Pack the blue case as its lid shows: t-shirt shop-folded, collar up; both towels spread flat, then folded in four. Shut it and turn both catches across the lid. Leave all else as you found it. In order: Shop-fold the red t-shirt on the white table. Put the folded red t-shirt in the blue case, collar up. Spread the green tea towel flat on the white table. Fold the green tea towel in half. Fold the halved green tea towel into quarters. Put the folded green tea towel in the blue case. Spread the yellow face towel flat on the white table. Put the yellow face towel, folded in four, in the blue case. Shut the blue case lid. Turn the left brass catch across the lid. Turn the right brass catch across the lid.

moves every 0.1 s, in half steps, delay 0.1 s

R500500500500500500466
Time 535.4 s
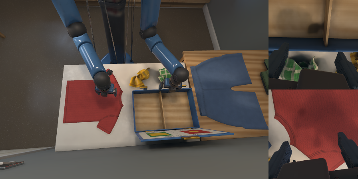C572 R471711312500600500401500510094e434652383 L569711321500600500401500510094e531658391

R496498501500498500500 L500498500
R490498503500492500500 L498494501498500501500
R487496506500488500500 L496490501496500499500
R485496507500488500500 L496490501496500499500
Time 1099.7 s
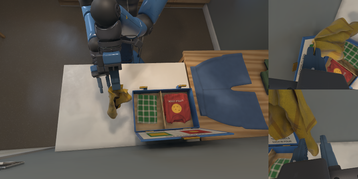C572 R476658298524525406403500476028e444650431 L491613288511573433488568573002e518627372

R490510501497480499500 L500500500497490499500
R492510500497480499500 L500498500497490499500
R492508502496478499500 L500498500498490501500
R494508502496478499500 L500500500498490501500
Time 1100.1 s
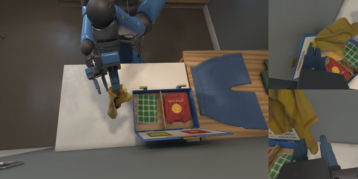C572 R473661298538523410408501461028e446650431 L491613288516572433483569570002e517627372

R494508502496478499500 L500500500499490498500
R494508502492480496500 L500498500499490498500
R496508499489484493500 L500498500498490501500
R495510497486488490500 L498500501498490501500
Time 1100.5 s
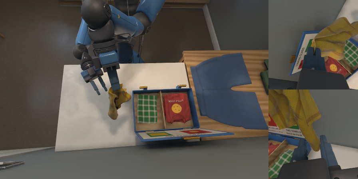C572 R472663299552518416415501447028e449650428 L491613288522572434478570569002e515626372

R494510495484490488500 L501500502497490499500
R496510493484492488500 L501498502497490499500
R495510491484492488500 L500498500498492501500
R495512491484492488500 L500498500498492501500
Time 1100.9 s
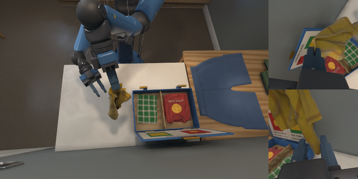C572 R471665297559503419419501441028e449651424 L491613288527571435474571566002e514625372

R497512490486492490500 L500500500497492499500
R499512490489492491500 L500500500499492498500
R499512490489492491500 L500500500500492500500
R500510492489492491500 L500498500498492501500
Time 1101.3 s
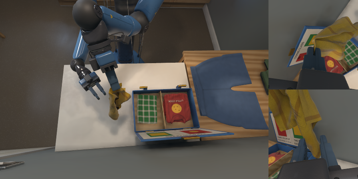C572 R470668295563490423423501436028e448651417 L491613288531570436470571564002e513624372

R500510492489494491500 L501500502498494501500
R500510494489496493500 L501500502500494500500
R500508494492496494500 L501500502500494500500
R501506496494496495500 L500498500
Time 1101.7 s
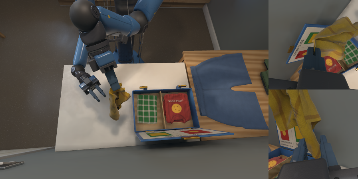C572 R470670293566480427426500433028e446651409 L491614288534570437467571562002e512623372

R499506496494496495500 L500498500497498499500
R499504498
L500500500500498500500
hold
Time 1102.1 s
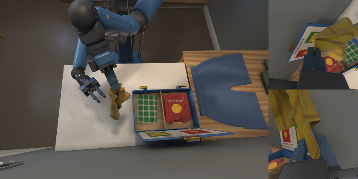C572 R469671293566476429427500431028e445650405 L491614288535569437466572560002e512623372

hold
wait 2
R500498500 L501498502
R501498497
R501498496497500499500 L500496500
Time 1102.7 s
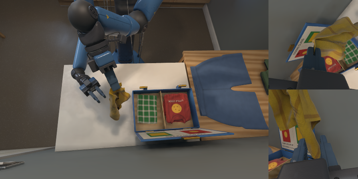C572 R470671293567476429427500431028e445650405 L491613288536569437466572560002e511623371

R501498496 L500496500
R501498496 L500496500
R501496496499500498500 L500494500
R501496496497500497500
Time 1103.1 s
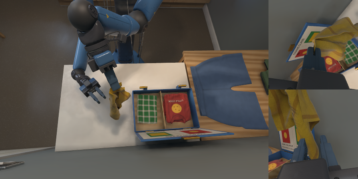C572 R470671292566475430427500431028e445650403 L491613288536569437466572560002e511622371

R500496494 L501494502
R501496491497500499500 L501494502
R501496491497500497500 L500494500
R501496491 L500494500
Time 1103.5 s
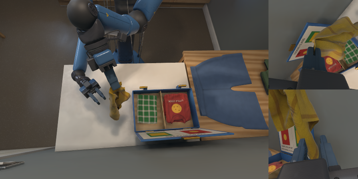C572 R470670290566472430427500431028e445650401 L491612288536569437466572560002e511622371

R501496491497500499500 L500494500497500499500
R501494489497500497500 L500494500
R503494489497500497500 L501494502
R503494489497500497500 L501492502
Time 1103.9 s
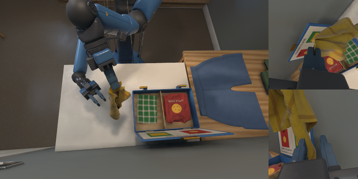C572 R470669288565469431427500431028e444649398 L491611288536569437466573560002e511621371

R504494486497500497500 L500494500
R503494484497500497500 L500494500
R504496486497500497500 L500494500
R504494486497500497500 L500494500
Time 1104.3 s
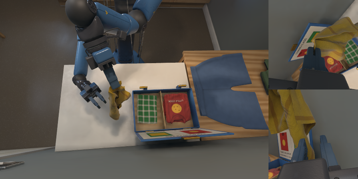C572 R471668285564466432427500431028e444648394 L491609288536569437466573560002e510621370

R503492484497500497500 L500494500
R503494484497500497500 L501494502
R503494484495500497500 L501494502497500499500
R506494486495500497500 L500494500
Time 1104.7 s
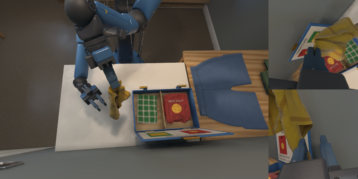C572 R472667281563463432427500431028e444647389 L491608288536569437466573560002e510620370

R507492483497500497500 L500494500
R511494482496500495500
R515494481494500495500 L501496502
R519494479494500495500 L500494500
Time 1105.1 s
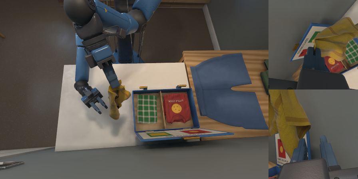C572 R473666278562458434427500431028e444645382 L491607288536568436467574559002e510620370

R519494481494500495500
R520494483496500495500 L502498499
R520494483496500495500 L503498501
R519494486495500497500 L501496502
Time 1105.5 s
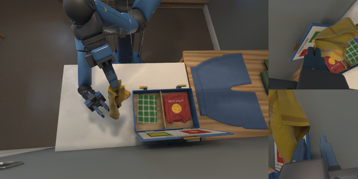C572 R477664273561453435427500431028e445640373 L491606288536568436467574559002e509620370

R520490490495500497500
R518486492497500497500
R517482495497500497500
R511478496
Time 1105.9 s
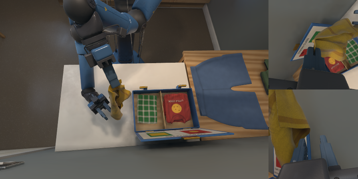C572 R482662271559450437427500432028e447636365 L491606288536568436467574559002e509620370

R506478498
R504480501499500498500
R503480501
R501482502497500499500
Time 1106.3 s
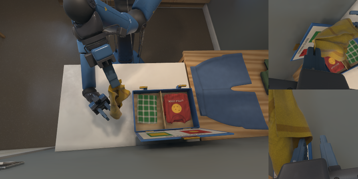C572 R483658270559448438427500432028e448639369 L491606288536568436467574559002e509620370

R500484500
hold
hold
hold
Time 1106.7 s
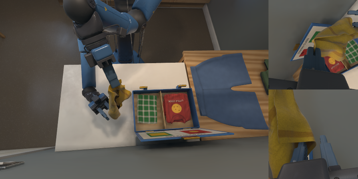C572 R484655270558447438427500432028e448640372 L491606288536568436467574559002e509620370

hold
hold
hold
hold
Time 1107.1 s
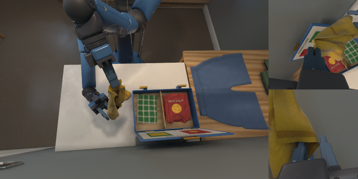C572 R484655270558447438427500432028e448640372 L491606288536568436467574559002e509620370

R501498502
hold
hold
hold
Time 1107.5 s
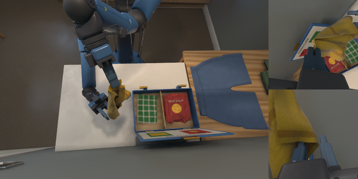C572 R484655270558447438427500432028e448640372 L491606288536568436467574559002e509620370

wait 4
R500498500500500500492
R500498500500502500500
hold
R501498502499504498492
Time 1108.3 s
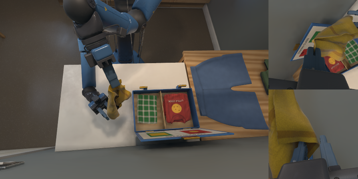C572 R483654270558447438427500432021e448640373 L491606288536568436467574559002e509620370

R501496502499506498500
R501496502500506500495
R501496502498504501500
R501496502497504499500
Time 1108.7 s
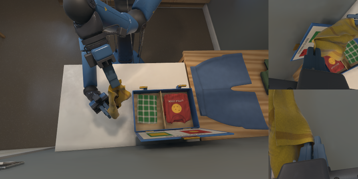C572 R484654270555447436424500435006e449642375 L491606288536568436467574559002e509620370

R501496502499504498500
R501496502500504500500
R501496502500504500500
hold
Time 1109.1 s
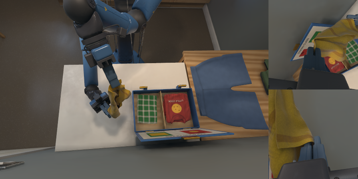C572 R484653270553446435422500437006e449642376 L491606288536568436467574559002e509620370

hold
hold
hold
hold
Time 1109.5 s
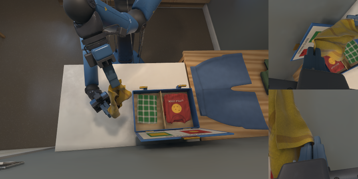C572 R484653271552446434422500438006e450643377 L491606288536568436467574559002e509620370

hold
hold
hold
hold
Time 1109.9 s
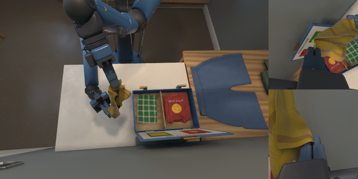C572 R484653271552446434422500438006e450643377 L491606288536568436467574559002e509620370

hold
hold
hold
hold
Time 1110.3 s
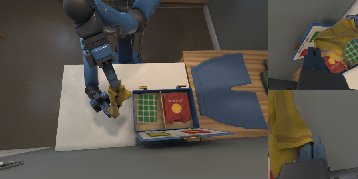C572 R484653271552446434422500438006e450643377 L491606288536568436467574559002e509620370

hold
hold
R499498503500502500500
R497498505
R498500507501500502500
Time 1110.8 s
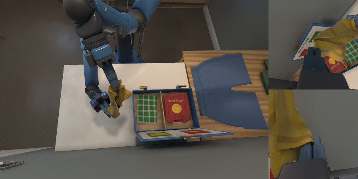C572 R484653271552446434421500438006e450643378 L491606288536568436467574559002e509620370

R499498509503500501500
R497498509503502501500
R497498511503502503500
R495498512
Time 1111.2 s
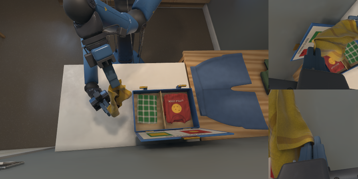C572 R483653273552448433421500439006e449644381 L491606288536568436467574559002e509620370

R495496512503502503500
R495498512505502503500
R495498512506502505500
R495498512508502506500
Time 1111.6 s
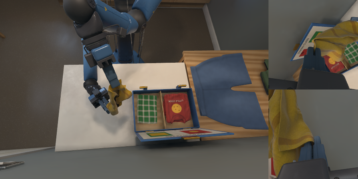C572 R482652275553451430420500440006e449647388 L491606288536568436467574559002e509620370

R495498512508502506500
R497498509506502505500
R497498509506502505500
R497496509506502505500
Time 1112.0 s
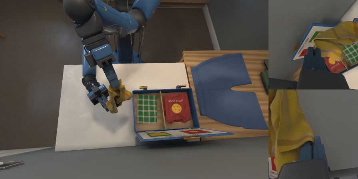C572 R481652277553457427419500441006e448649394 L491606288536568436467574559002e509620370

R496498508506502505500
R497498505505502503500
R499498504505502503500
hold
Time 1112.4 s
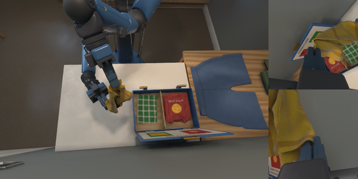C572 R480652279553462424418500442006e448650399 L491606288536568436467574559002e509620370

hold
hold
hold
hold
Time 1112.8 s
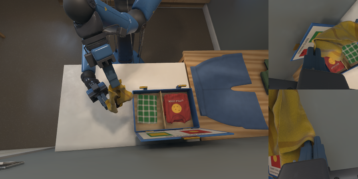C572 R481652279553463424418500442006e448650400 L491606288536568436467574559002e509620370

hold
hold
hold
R501500502500500500497
hold
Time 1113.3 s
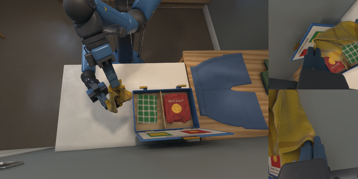C572 R481652279553463424418500442006e448650400 L491606288536568436467574559002e509620370

hold
hold
hold
hold
hold
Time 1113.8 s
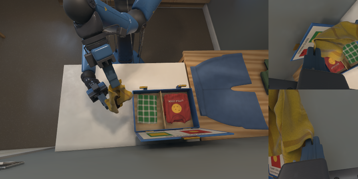C572 R481652279553463424418500442002e448650400 L491606288536568436467574559002e509620370

R500498500500500500497
hold
hold
hold
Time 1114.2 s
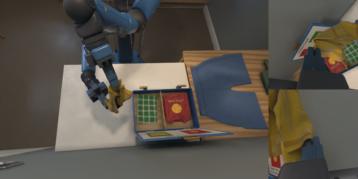C572 R481651279553463424418500442002e448650400 L491606288536568436467574559002e509620370

hold
hold
hold
hold
